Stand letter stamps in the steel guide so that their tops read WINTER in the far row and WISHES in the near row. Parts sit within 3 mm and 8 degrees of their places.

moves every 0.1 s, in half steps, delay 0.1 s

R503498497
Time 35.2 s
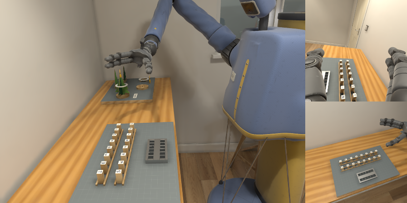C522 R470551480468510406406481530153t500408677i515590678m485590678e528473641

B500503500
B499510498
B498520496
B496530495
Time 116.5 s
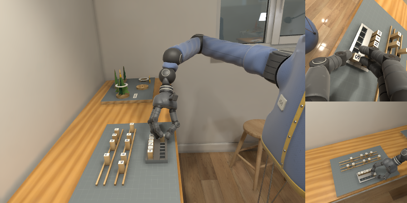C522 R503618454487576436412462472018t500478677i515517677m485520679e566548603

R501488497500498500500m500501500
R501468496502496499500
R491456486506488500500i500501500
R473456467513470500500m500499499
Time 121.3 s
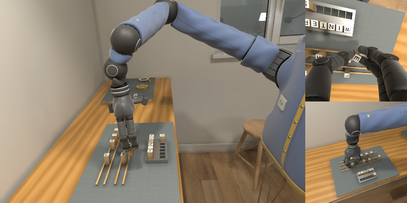C522 R476605421510599490498490401010t500484677i515514677m485518678e515498523

R571494557501582497500e535530602
R571500557501584497500e539530595
R571504557499584498500e543524589
R569512558499582498500e553496575
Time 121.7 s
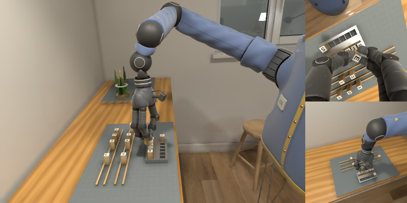C522 R492605436501599485434490426010t500484677i515514677m485518678e525504551

R564518555499578498500e554488563
R546528540499558498500
R526532521501534497500
R511526507501514497500
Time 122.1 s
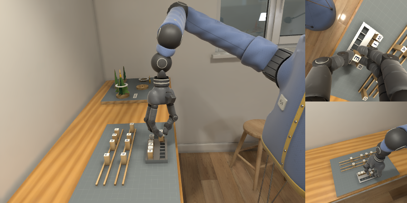C522 R502611445495599486409490461010t500484677i515513677m485518678e532505560

R503512501
R502502499
hold
hold
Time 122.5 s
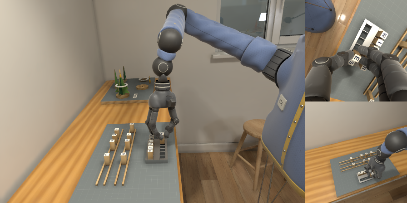C522 R502613446495599486408490462010t500484677i515513677m485518678e531506561

hold
R503500501501496502500
R504502505499492504500
R504502505499492503500
R503502501
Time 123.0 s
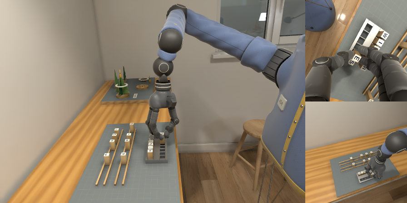C522 R502614447494599485410489459010t500484677i515513677m485518678e532507562

R501506497500498500500
R503510497
R504512499
R501514497
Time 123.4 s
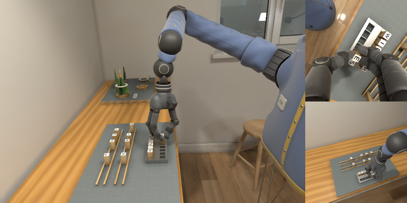C522 R503616447495599485410489457010t500484677i515513677m485518678e532508562

R501512497
R501508497
R501504497
hold
